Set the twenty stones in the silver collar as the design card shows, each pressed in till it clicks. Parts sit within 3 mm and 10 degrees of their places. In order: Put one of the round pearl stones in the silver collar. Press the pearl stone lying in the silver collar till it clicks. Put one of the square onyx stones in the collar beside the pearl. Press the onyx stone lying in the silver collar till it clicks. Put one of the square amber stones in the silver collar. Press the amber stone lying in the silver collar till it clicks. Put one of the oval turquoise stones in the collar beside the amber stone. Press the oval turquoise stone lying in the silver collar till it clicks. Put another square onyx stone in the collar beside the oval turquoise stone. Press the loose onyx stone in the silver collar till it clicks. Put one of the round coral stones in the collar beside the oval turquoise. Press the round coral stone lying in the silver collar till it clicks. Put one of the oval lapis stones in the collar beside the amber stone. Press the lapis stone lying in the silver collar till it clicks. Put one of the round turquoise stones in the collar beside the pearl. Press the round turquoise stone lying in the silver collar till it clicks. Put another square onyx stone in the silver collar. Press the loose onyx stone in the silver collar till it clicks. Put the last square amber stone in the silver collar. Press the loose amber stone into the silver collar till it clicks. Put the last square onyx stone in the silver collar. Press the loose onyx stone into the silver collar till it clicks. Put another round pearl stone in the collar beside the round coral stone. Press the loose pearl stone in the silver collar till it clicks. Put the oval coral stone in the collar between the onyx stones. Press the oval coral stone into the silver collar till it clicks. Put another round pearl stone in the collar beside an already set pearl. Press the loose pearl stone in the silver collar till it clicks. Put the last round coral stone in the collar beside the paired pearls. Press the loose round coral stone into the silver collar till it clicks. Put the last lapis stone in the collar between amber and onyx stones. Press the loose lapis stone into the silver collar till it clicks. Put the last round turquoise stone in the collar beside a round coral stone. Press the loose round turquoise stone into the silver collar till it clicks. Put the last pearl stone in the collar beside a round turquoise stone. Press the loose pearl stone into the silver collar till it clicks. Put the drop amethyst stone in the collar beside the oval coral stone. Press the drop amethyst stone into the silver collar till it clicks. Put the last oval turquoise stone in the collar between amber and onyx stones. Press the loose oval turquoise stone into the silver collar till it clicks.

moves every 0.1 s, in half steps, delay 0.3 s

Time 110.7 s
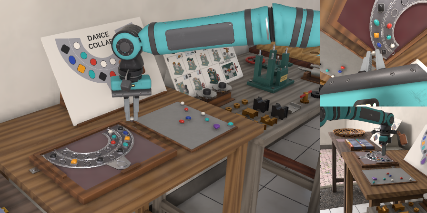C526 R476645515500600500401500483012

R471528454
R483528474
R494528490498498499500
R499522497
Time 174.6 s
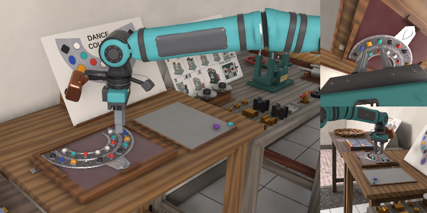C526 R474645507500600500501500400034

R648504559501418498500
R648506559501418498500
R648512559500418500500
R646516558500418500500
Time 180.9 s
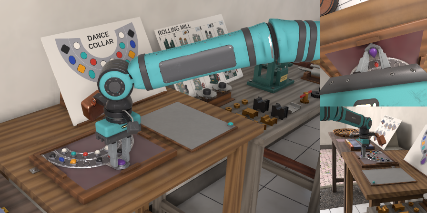C526 R473656477500600500428500431028

R503472499
R503472499
R503482499
hold
hold
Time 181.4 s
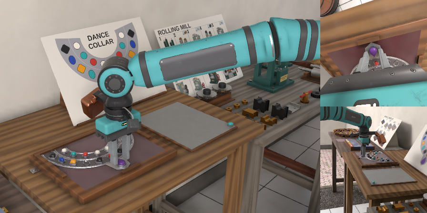C526 R473653477500600500428500431028

R502498501500500500472
hold
hold
hold
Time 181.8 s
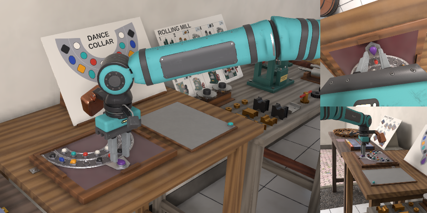C526 R473652477500600500428500431026

hold
R503508499
R503518499
R502524501
R502522501
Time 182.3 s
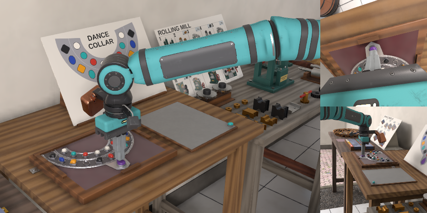C526 R473652477500600500428500431000

hold
hold
hold
R502498501
R507476504500498500524
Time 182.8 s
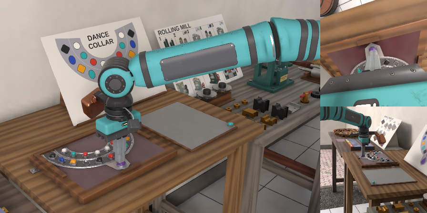C526 R473654477500600500428500431000

R522464517500492500500
R549456535500484500500
R579460559500474500500
R603468577500468500500
R618476588500462500500
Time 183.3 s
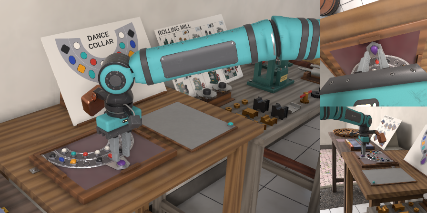C526 R474651478500600500429500429024

R624482594502460501500
R626488595502460501500
R626492595500460500500
R626496595500460500500
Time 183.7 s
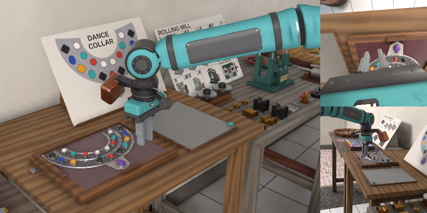C526 R491646491500600500444500417024

R626498595500460500500
R626502595500460500500
R626506595501460498500
R626512595501458498500
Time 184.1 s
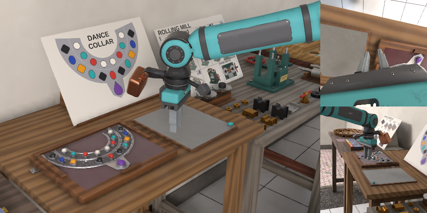C526 R510645505500600500463500407024

R624516594503458499500
R620522589502460501500
R612526582502464501500
R590532568501470498500
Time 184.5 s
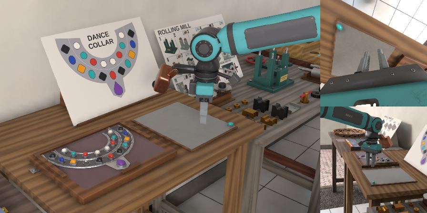C526 R533647523500600499490499401024

R568532550501476498500
R539524529
hold
hold
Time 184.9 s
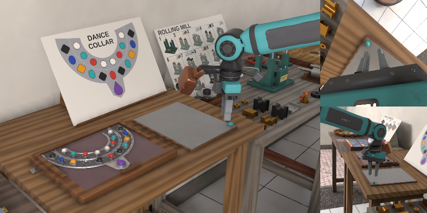C526 R551652537499600499511499401024

hold
hold
R502512501
R502524501
R502528501
